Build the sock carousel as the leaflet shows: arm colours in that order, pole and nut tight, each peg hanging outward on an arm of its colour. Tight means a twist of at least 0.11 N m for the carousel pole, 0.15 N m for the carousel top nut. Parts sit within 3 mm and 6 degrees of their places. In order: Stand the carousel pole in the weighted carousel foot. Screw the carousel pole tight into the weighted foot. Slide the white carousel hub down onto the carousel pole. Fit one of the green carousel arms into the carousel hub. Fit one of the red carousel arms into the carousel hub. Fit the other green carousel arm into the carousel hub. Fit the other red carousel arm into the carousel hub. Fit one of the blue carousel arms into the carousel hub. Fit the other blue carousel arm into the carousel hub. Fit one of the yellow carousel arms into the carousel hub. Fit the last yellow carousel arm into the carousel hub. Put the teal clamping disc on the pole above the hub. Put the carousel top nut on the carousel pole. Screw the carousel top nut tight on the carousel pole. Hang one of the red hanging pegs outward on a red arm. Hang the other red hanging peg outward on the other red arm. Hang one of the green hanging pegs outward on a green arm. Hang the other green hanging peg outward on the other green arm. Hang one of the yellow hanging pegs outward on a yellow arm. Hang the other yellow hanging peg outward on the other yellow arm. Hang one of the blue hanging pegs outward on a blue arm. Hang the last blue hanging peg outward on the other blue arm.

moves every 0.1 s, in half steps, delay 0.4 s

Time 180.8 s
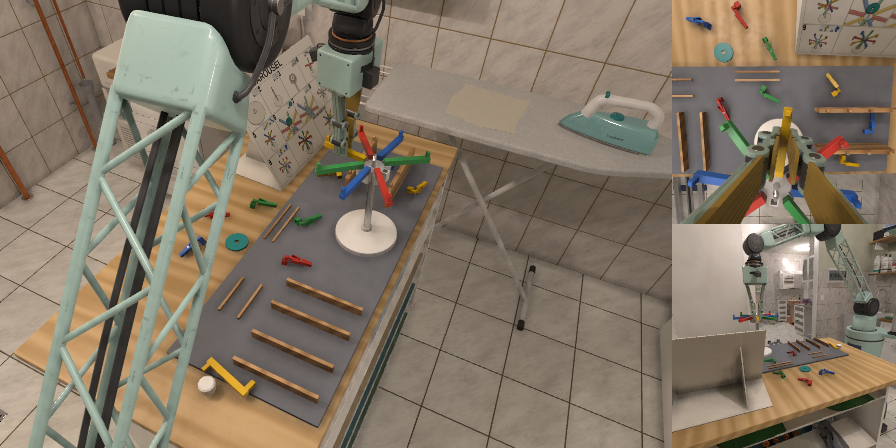C546 R509658467499600502555499584012e473540359

hold
hold
hold
hold
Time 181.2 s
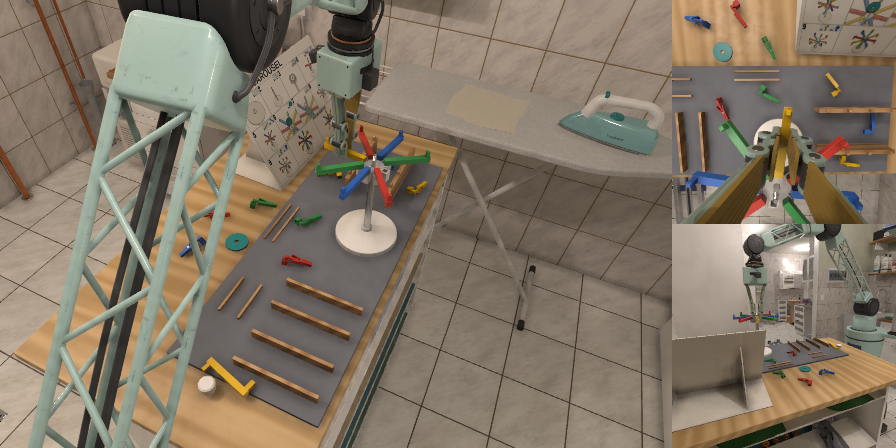C546 R509659467499600503555498584012e473540358

R500500500500500500514
R500500500500500500513
hold
hold
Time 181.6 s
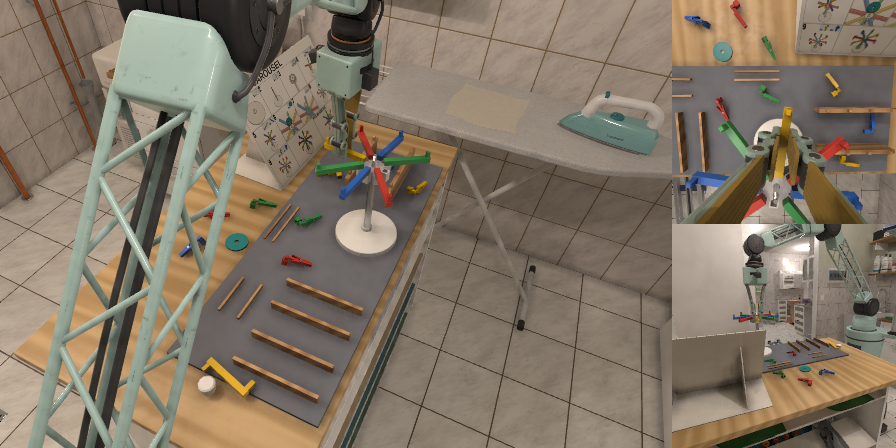C546 R509659467499600503555498584012e473540358

hold
hold
hold
hold
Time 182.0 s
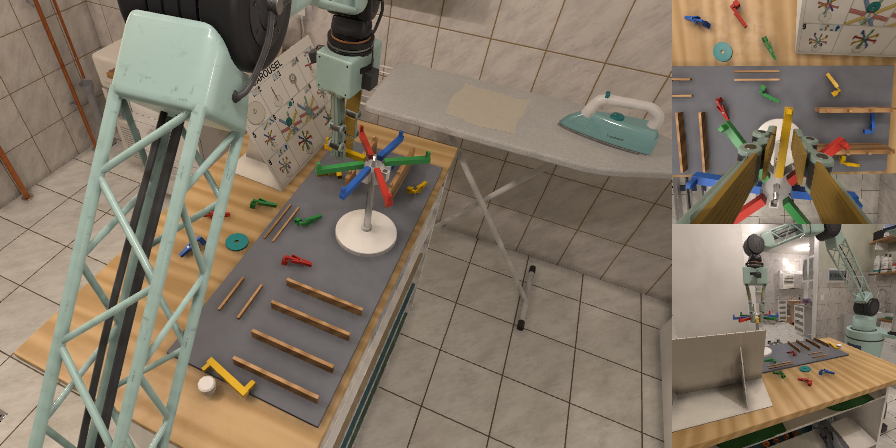C546 R509659467499600503555498584026e473540358

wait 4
R500500500500500503500
hold
hold
hold
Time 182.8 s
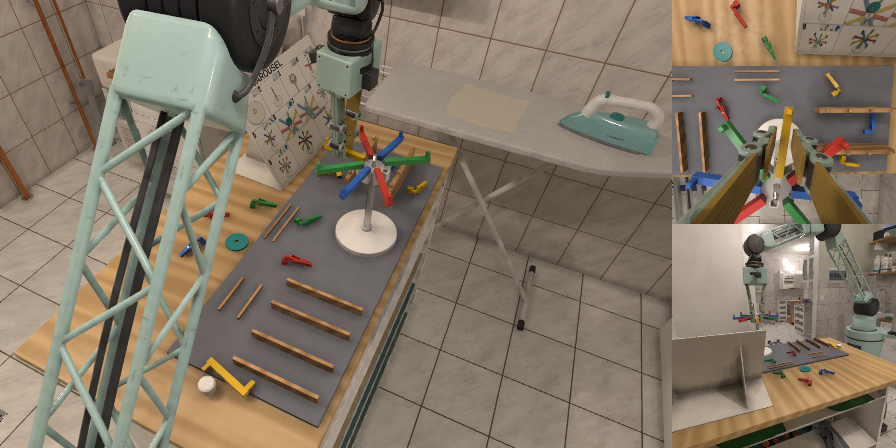C546 R509659467499600503555498584025e473540358

R501470498
R502444497
R499446489
R492474481500502500500
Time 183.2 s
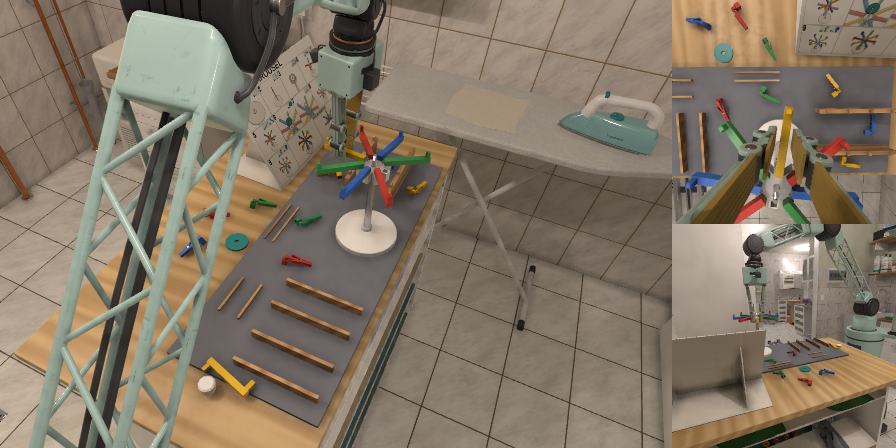C546 R509659467498600503555499584025e473540358

R479486458500504497500
R467484432500506497500
R453482403499506494500
R449488390499508494500
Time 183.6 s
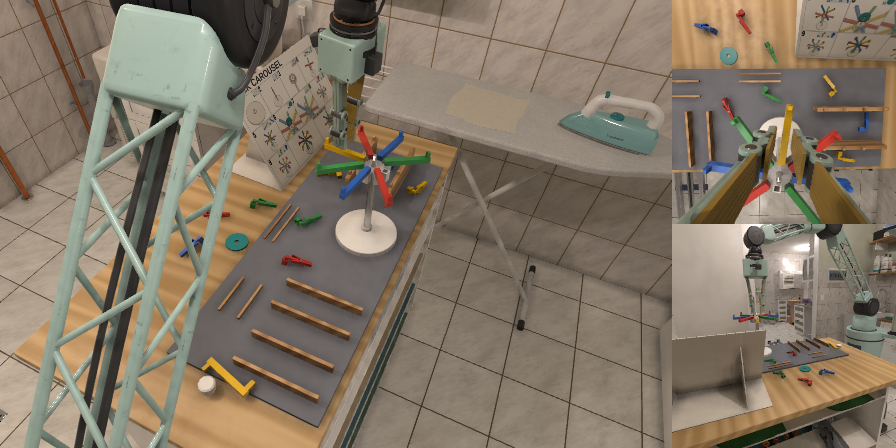C546 R509650466498600503555499584025e472537355

R442492382499508494500
R445500384498506496500
R444512383495504496500
R445520384494506498500
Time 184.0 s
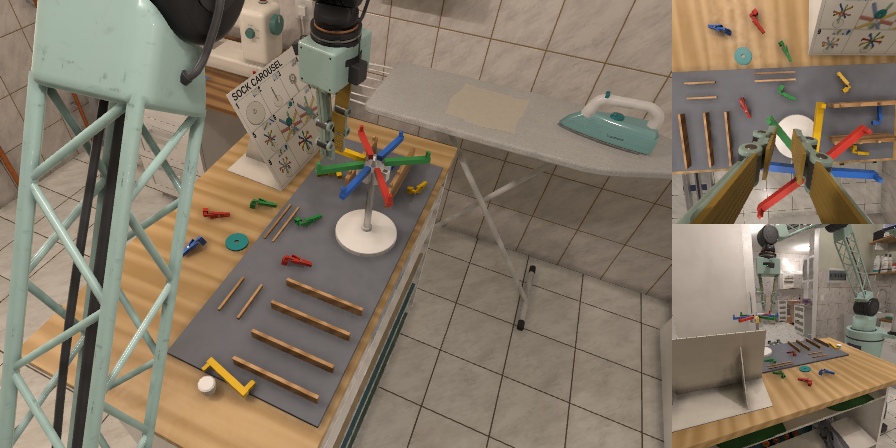C546 R501647449501600504558496581025e466526342

R446534387494506498500
R449544390493504499500
R451552394490502500500
R453558398489502501500
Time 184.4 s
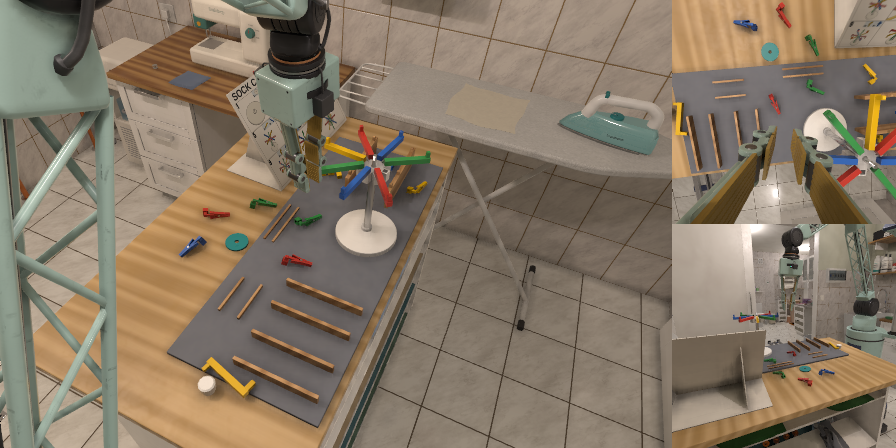C546 R490648427506600506562492578025e456512320

R452568402489502501500
R453574403486502502500
R454580409485500503500
R457584411483500502500
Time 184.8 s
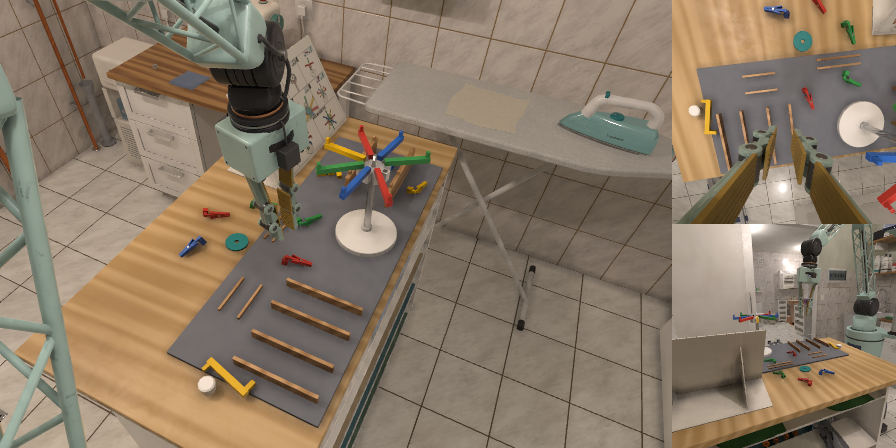C546 R477659400508600503564492576025e449506305

R459586413482500504500
R459586415482498504500
R463580421482498504500
R465572430483498502500
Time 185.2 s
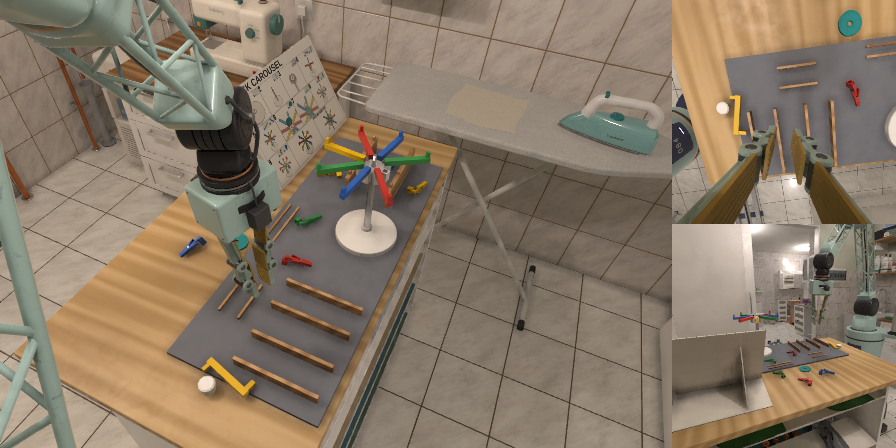C546 R469673381509600497565497576025e446505302

R479566446488500503500
R489560461492500504500
R497538480
hold
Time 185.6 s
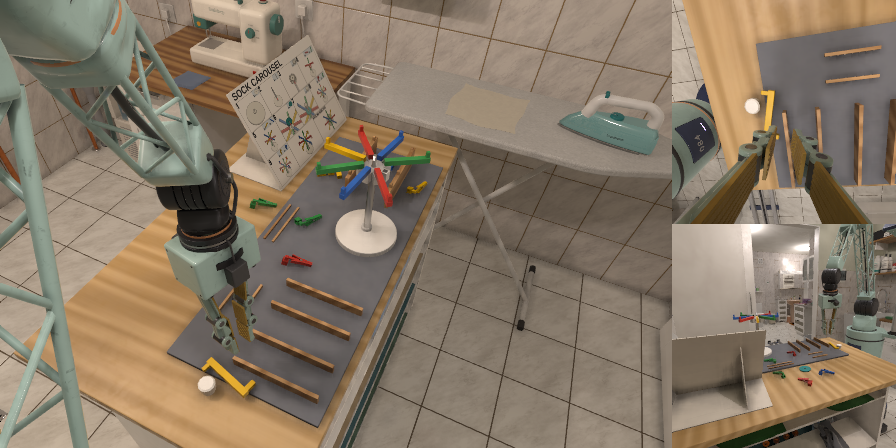C546 R459694361508598484564507577025e445508313

hold
R500500500
R498500499500500500496
R500500500
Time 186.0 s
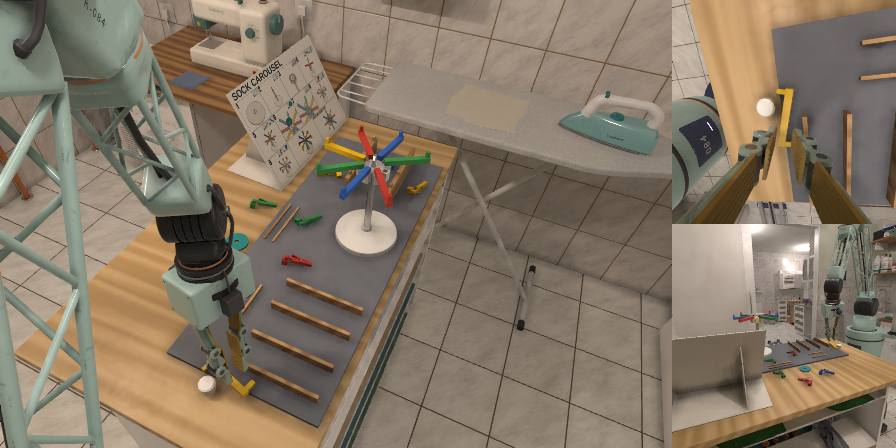C546 R457704354507598479563512577025e445513324

R500504500
R501520496
R501536493
R502540494
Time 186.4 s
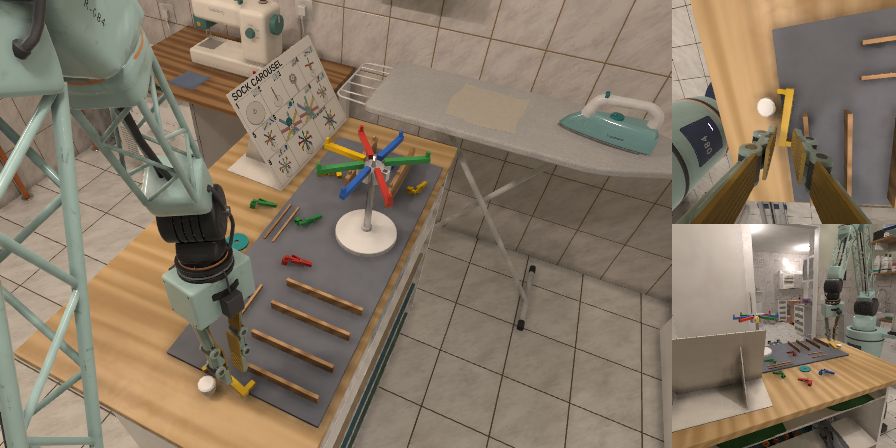C546 R457704354507598479563512577025e445513324

R504532495
R501516496
hold
hold
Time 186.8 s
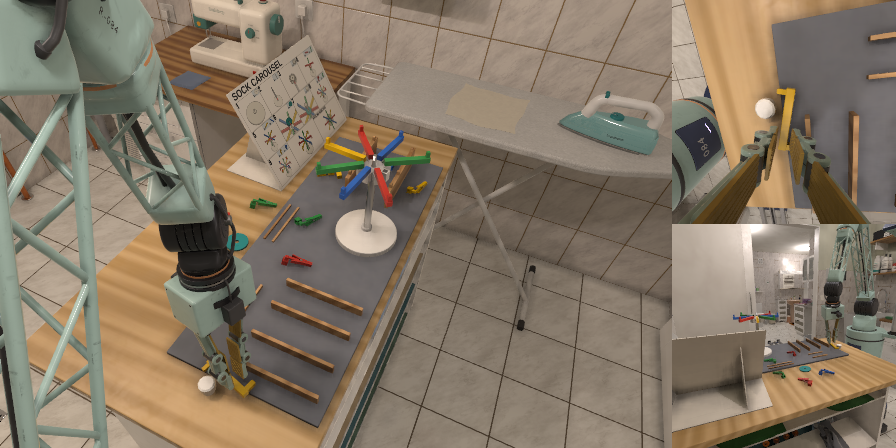C546 R457709353507597479563512576021e446515329

hold
R500500500500500500479
hold
hold
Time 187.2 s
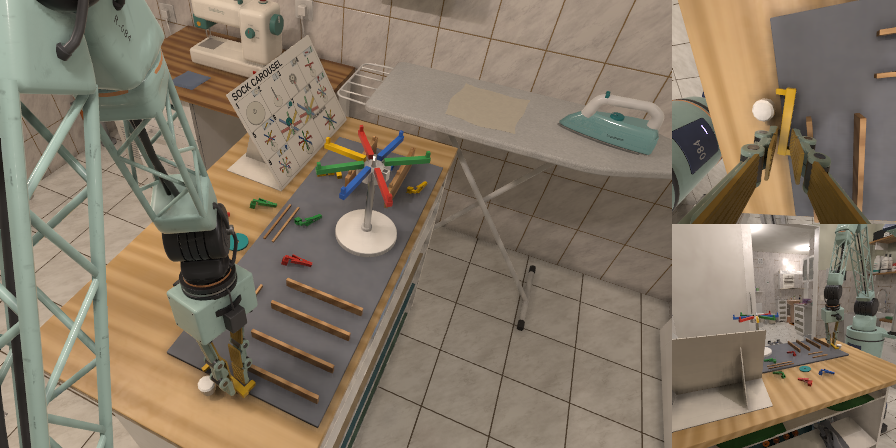C546 R457712352507598479563512577021e447518333

hold
hold
hold
R498472506
R494450518500498500500
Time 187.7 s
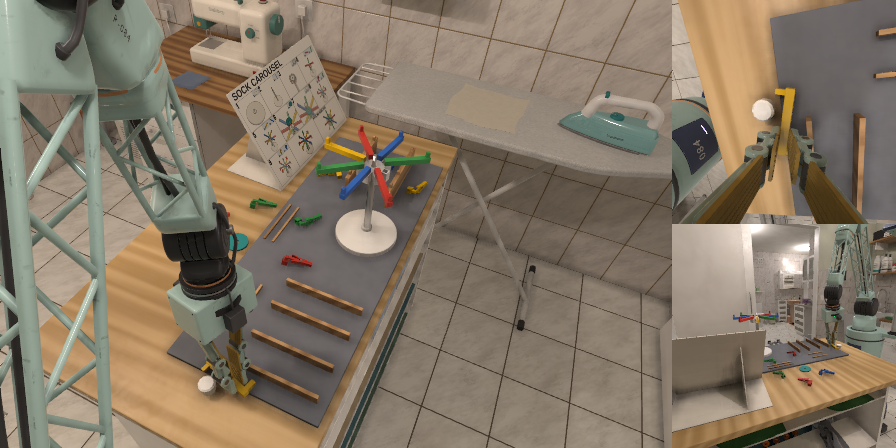C546 R457712352507598479563512577014e447518333

R479458540501496498500
R470486568502494497500
R457496591502494497500
R448498606504496498500
